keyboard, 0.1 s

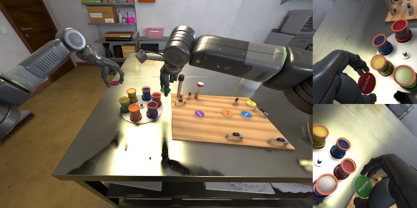R 39 266 411, 1 100 0, -7 0 100, 46, tips 15 17 124, 24 77 125, 6 78 125, -11 42 56, -22 42 51. L -208 275 488, 0 100 -2, -71 -1 -70, 46, tips 15 -16 124, 23 -76 125, 6 -77 125, -10 -42 57, -22 -41 51. Base. Head 0 30. Camera 417, 0 65 76, 100 0 0

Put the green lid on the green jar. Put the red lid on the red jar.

R> a22 f5 w2 q2 x15 L> a16 r2 w11 x15
